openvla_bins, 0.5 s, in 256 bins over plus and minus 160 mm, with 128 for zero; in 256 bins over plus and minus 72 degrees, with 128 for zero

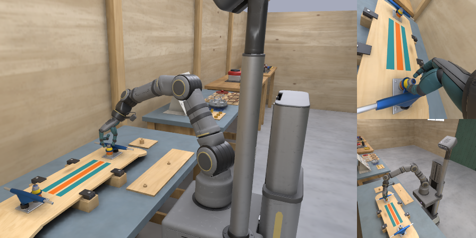R -298 107 1182, 0 95 30, -91 12 -39, 13, tips 13 21 105, 13 58 106, 5 36 63. Base. Camera 559, 1 -96 -29

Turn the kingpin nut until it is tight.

128 128 128 128 96 118 43 128 128 128 128 128 128 128 128 128 128 128 128
